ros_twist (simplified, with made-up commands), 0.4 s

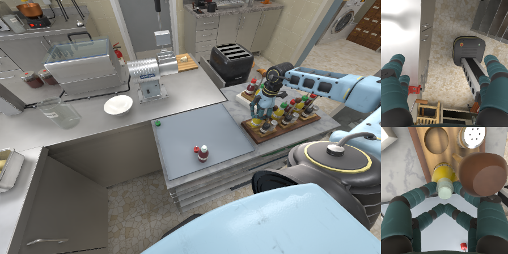R 357 -547 111, 0 0 -100, -94 33 0, 17, tips 19 -16 130, 19 17 131, -19 5 126, -19 -6 126. L 357 359 356, 0 0 -100, 0 -100 0, 112, tips 19 66 131, 19 -66 131, -19 -66 131, -19 66 131. Base. Head -30 52. Camera 117 -38 612, 53 -31 -79, -50 -87 0

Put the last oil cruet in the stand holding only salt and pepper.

right_twist: {linear: {x: 0.001, y: 0.000, z: 0.032}, angular: {x: 0.00, y: 0.00, z: 0.00}}
right_gripper: {position: 0.026}
right_thumb: {thumb_x: 0.000, thumb_y: -0.057, thumb_z: 0.019}
right_index: {index_x: 0.000, index_y: 0.087, index_z: 0.038}
right_middle: {middle_x: 0.000, middle_y: 0.049, middle_z: 0.021}
right_ring: {ring_x: 0.000, ring_y: -0.053, ring_z: 0.021}
left_twist: {linear: {x: 0.000, y: 0.000, z: 0.000}, angular: {x: 0.00, y: 0.00, z: 0.00}}
left_gripper: {position: 0.112}
left_thumb: {thumb_x: 0.000, thumb_y: 0.000, thumb_z: 0.000}
left_index: {index_x: 0.000, index_y: 0.000, index_z: 0.000}
left_middle: {middle_x: 0.000, middle_y: 0.000, middle_z: 0.000}
left_ring: {ring_x: 0.000, ring_y: 0.000, ring_z: 0.000}
cmd_vel: {linear: {x: 0.000, y: 0.000}, angular: {z: 0.000}}
head: {pan: 0.00, tilt: 0.00}
